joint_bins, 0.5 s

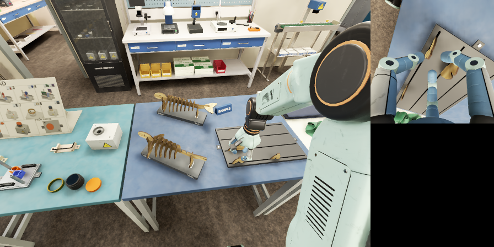R joints 14 19 117 2 39 -14, 391 -100 70, -4 0 -100, 100 -3 -4, 33, tips 0 -24 147, 22 12 146, -22 12 146. Torso joints 276. Base. Camera 52 199 662, 68 -10 -73, -14 -99 0

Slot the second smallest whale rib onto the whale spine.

127 136 129 128 119 130 31 128 135 128 124 126 128 133 126 128 128 128 128 128
